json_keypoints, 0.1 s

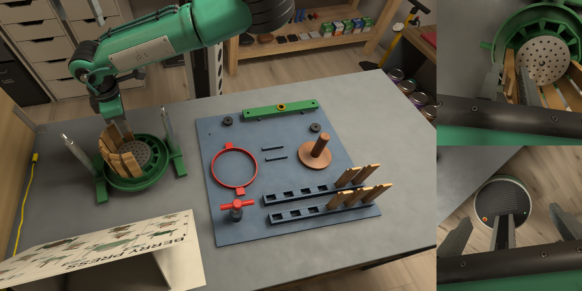R 402 -136 330, 0 0 -100, 0 -100 0, 110. L 582 27 142, -1 -1 -100, 78 62 -1, 26. Base. Camera 922 426 684, -53 -18 -83, -30 95 -2
{"right": {"points": [402.0, -136.3, 450.0, 401.8, -71.3, 330.0, 401.7, -201.3, 330.0]}, "left": {"points": [583.2, 28.1, 262.5, 600.1, 41.6, 142.2, 564.0, 13.1, 142.8]}, "base": [0.0, 0.0, 0.000]}

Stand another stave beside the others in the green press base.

{"right": {"points": [401.9, -136.2, 450.0, 401.8, -71.3, 330.0, 401.7, -201.3, 330.1]}, "left": {"points": [583.6, 28.0, 278.1, 600.4, 41.5, 157.9, 564.3, 13.0, 158.4]}, "base": [0.1, -0.1, 0.000]}
